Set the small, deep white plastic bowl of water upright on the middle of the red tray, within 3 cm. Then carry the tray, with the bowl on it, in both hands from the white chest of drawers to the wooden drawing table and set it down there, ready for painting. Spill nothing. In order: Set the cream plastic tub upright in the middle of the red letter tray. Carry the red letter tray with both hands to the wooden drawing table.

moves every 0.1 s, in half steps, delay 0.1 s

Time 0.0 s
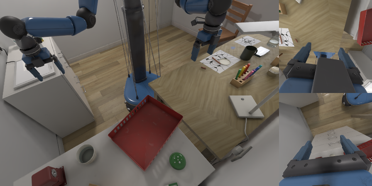C550 R380600368500600500590500543094e421561434 L568602391500600500410500457094e555558469

hold
R504502495497494501500 L498502499498498499500
R509506486495484502500 L496508499496494499500
R520514473492468504500 L493516496494488498500
R531524458489452509500 L489524490491482497500
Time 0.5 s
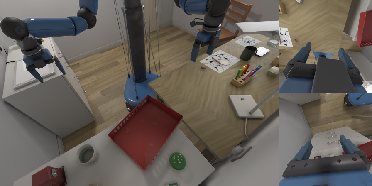C550 R383602365498600496584503554094e423562434 L568604391501600497412500453094e554559470

R537530447485440512500 L487530487487478495500
R542532440484434516500 L486534487485474495500
R544532439483432518500 L484536486482472496500
R545532437485430520500 L483536488482474496500
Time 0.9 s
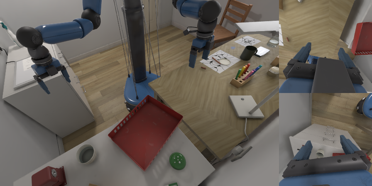C550 R392609352492598483547519586094e429564434 L564612387506599487423496437094e551562474

R543532436485430525500 L485534488484474497500
R542532438487432527500 L483536488484474499500
R544534439490432530500 L484536486481474500500
R545534437489434532500 L486534487481474500500
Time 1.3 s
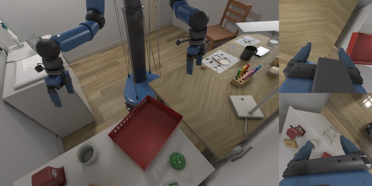C550 R401616338486594468492531595094e434564433 L561620385511596476437488423094e549565479

R545532437490434535500 L484534486481474500500
R544530439491436537500 L485534488481476500500
R542530438493438540500 L483534488480476502500
R543530436494438542500 L483534488480476504500
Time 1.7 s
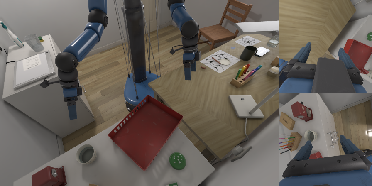C550 R411624324479586454440526576094e439563429 L557627381517592465453476415094e546567482

R542528440495442540500 L485532488482476504500
R538526445495448540500 L485530488482478502500
R532520456497460533500 L489524490487484502500
R523514470499472523500 L492516493490490503500
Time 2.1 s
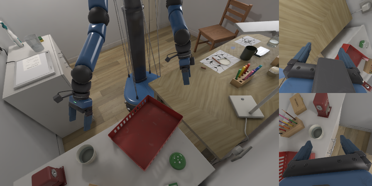C550 R420630313475578443411505546094e442557421 L554634379521588457468465412094e544568483

R510506484497486514500 L497506497493494502500
hold
R500498500500498500500
hold
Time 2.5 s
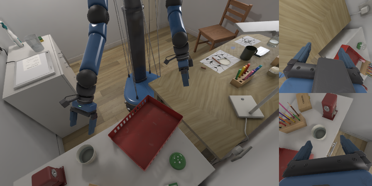C550 R421631310475576441408500539094e443556419 L554635379521586455470462413094e544568483

L500500500
hold
hold
L500498500
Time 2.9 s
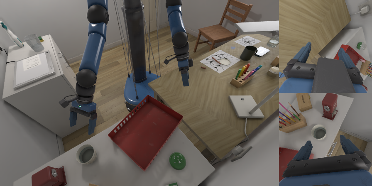C550 R421631310475577441408500539094e443555419 L554635378521587455470462413094e544568483

Re501510504 Le499508502
hold
Re502520507 Le501514503
Re501524509 Le501518503
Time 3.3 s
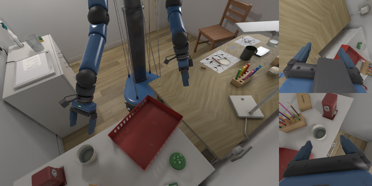C550 R421630310475576441408500539094e443558420 L554635378521587455470462413094e544569484

Re501528509 Le501522504
R500496500e501526509 Le501522503
Re501530509 L500498500e501524503
R500498500e502532507 Le501528503
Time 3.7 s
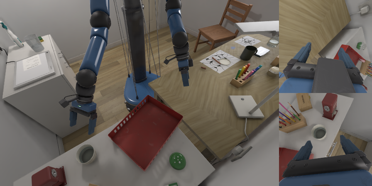C550 R421630310475577441408500539094e443564422 L554635378521587455470462413094e544575484

Re502534507 Le501530503
Re502536507 Le499532502
Re502538507 Le499534502
Re502540507 Le500534500
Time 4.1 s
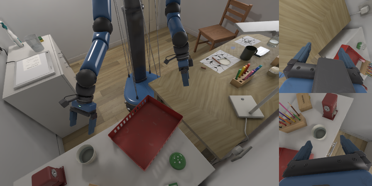C550 R421630310475577441408500539094e443572424 L554635378521587455470462413094e544582485

Re501540504 Le500536500
Re501540503 Le501538498
Re501542503 Le501538498
R500498500e502542501 Le499538496
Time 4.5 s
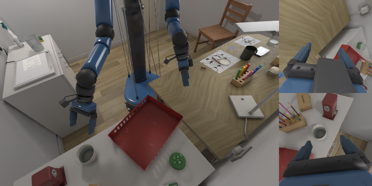C550 R421630310475577441408500539094e443582425 L553635378521587455470462413094e544590485

Re500540500 Le499538496
Re501538498 Le500538494
Re501538498 Le500536494
Re501536496 Le500536494
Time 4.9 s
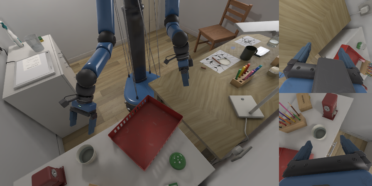C550 R421630310475577441408500539094e443590425 L553635378521587455470462413094e544598484

Re499536496 Le501536492
Re500536494 Le499536489
Re500536494 Le499536489
Re500536494 Le499534489
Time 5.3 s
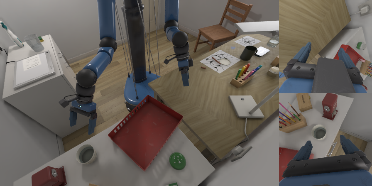C550 R421630310475577441408500539094e443599424 L553635378521587455470462413094e544606482

Re501534492 Le500534487
Re501534492 Le500534487
Re499534491 Le500532487
Re499532489 Le499532485
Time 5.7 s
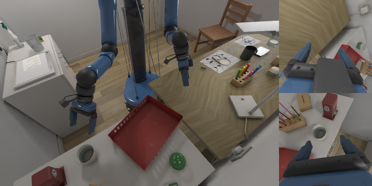C550 R421630310475577441408500539094e443606422 L553635378521587455470461413094e544614479

Re499532489 Le499532485
Re499532489 Le499532485
Re500530487 Le500530483
Re500530487 Le500530483
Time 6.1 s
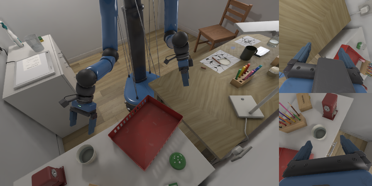C550 R421630310475577441408500539094e443614420 L553635378521587455470462413094e544621476

Re500530487 Le500530483
Re500530487 Le500528483
Re500528487 Le500528483
Re500528487 Le500528481
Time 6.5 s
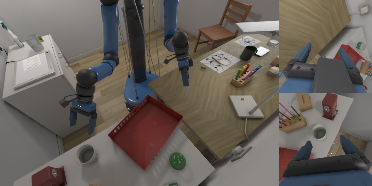C550 R421630310475576441408500539094e442620417 L554635378521587455470462413094e544628472

Re500526487 Le500526483
R500500500e499520489 Le499520485
Re499516491 L500500500e500516487
Re501514492 Le499514489
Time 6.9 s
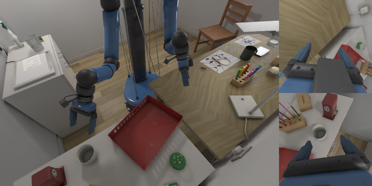C550 R421630310475577441408500539094e442625414 L554635378521587455470462413094e544632469

Re501514492 Le499514489
Re500512494 Le499512491
hold
Re501506496 Le499508496
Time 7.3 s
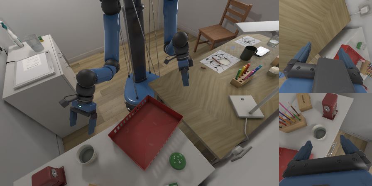C550 R421630310475577441408500539094e442627413 L554635378521587455470462413094e543635467

hold
hold
Re501504498 L500500500e501502498
hold
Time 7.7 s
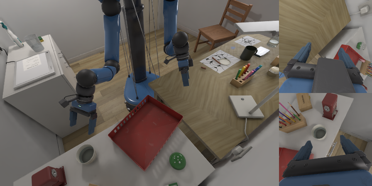C550 R421630310475577441408500539094e442628412 L554635378521587455470462413094e543636466

hold
hold
hold
R503510486
R507520468
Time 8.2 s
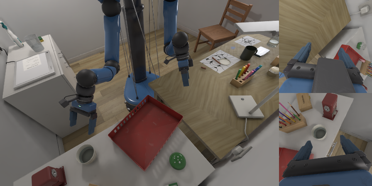C550 R421631310475577441408500539094e442628412 L554635378521587455470462413094e543636466

R512532447500502500500
R514540433
R511534443
R509524463
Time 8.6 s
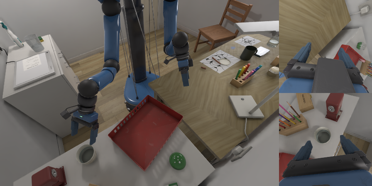C550 R424638298474577441408500540094e444621406 L554635378521587455470462413094e543636466

R504510482
hold
R500498500
hold
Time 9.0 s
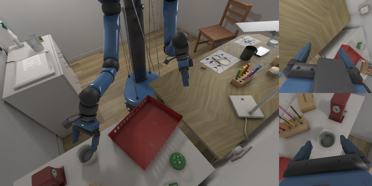C550 R424640294474577441408500540094e444620405 L553635378521587455470462413094e543636466

R500502500
R498508495
R495518490
R493532485
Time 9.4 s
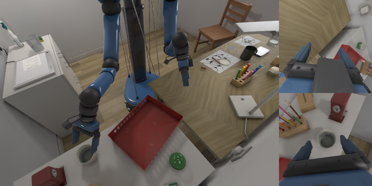C550 R424642293474577441408500540094e444619404 L554635378521587455470462413094e543636466

R491542482
R491542482
R493538483
R494532485
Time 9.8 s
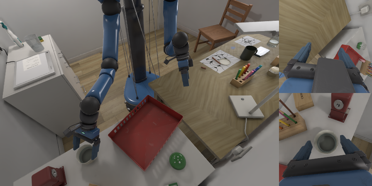C550 R422652289474577441408500540094e443617403 L553635378521587455470462413094e543636466

R495528490
R494524492
R496518492
R498510495
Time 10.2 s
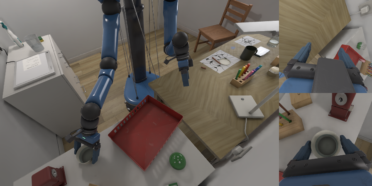C550 R421657287474577441408500540094e442614401 L554635378521587455470462413094e543636466

hold
hold
R501498503500500500497
hold
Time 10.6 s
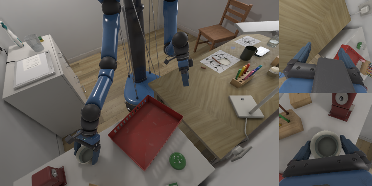C550 R421658286474577441408500540094e442614401 L554635378521587455470462413094e543636466

R500500500
R500500500500500500497
hold
R500498500500500500497
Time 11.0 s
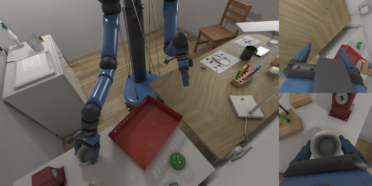C550 R421658286474577441408500540088e442614401 L554635378521587455470462413094e543636466

hold
R500498500500500500497
hold
hold
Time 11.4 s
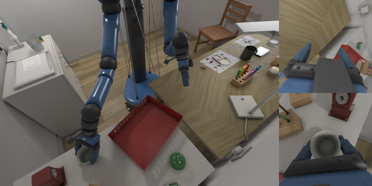C550 R421658286474577441408500540085e442614401 L554635378521587455470462413094e543636466

hold
hold
hold
hold
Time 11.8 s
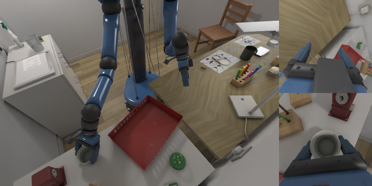C550 R421658286474577441408500540084e442614401 L554635378521587455470462413094e543636466

hold
hold
R500486500
R502474501
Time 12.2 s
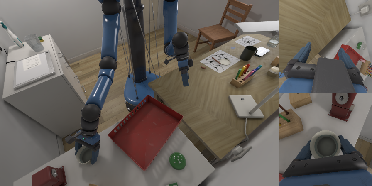C550 R421657286474577441408500540084e442613401 L553635378521587455470462413094e543636466

R515460499
R535454495
R562458492
R584470489
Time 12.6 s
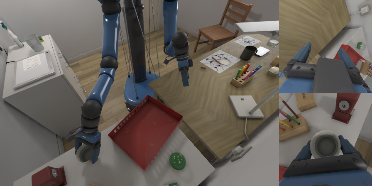C550 R429649285474577441408500540084e446612399 L553635378521587455470462413094e543636466

R594482486
R598492487
R599496494
R600498505
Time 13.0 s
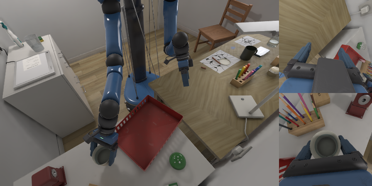C550 R450646282474577441408500540084e457606397 L554635378521587455470462413094e543636466

R597498518
R593496532
R586498546
R579500561
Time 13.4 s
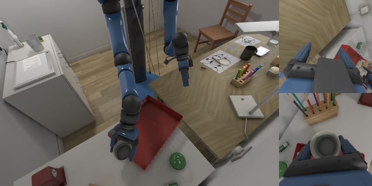C550 R471646289474577441408500540084e467611401 L554635378521587455470462413094e543636466

R566500571
R560500578
R555500580
R551502579
